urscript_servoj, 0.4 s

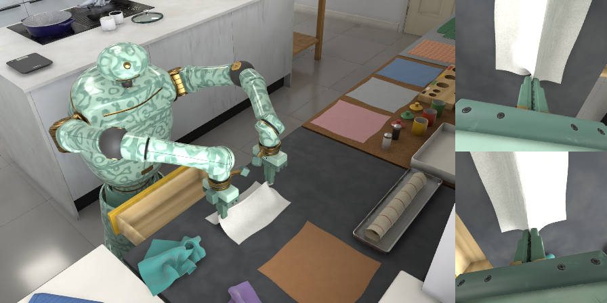R joints 129 2 -125 55 -80 92 -73, 665 -58 850, 0 -1 -100, 100 -4 0, 3. L joints 130 17 -124 63 -86 91 -83, 674 160 850, 0 0 -100, -100 4 0, 2. Torso joints 141. Base. Camera 1319 -639 1734, -58 55 -60, 72 69 -6
servoj([2.2600, 0.0324, -2.1890, 0.9513, -1.3951, 1.6003, -1.2803]) # right
rq_move(248) # right
servoj([2.2708, 0.2930, -2.1570, 1.0956, -1.5067, 1.5958, -1.4481]) # left
rq_move(250) # left
set_torso([0.141])
set_base([0.000, 0.000, 0.0000])

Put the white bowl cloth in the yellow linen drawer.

servoj([2.3523, 0.0446, -2.1770, 0.9662, -1.3866, 1.6956, -1.3260]) # right
rq_move(242) # right
servoj([2.3599, 0.2882, -2.1522, 1.0936, -1.4954, 1.6972, -1.4960]) # left
rq_move(243) # left
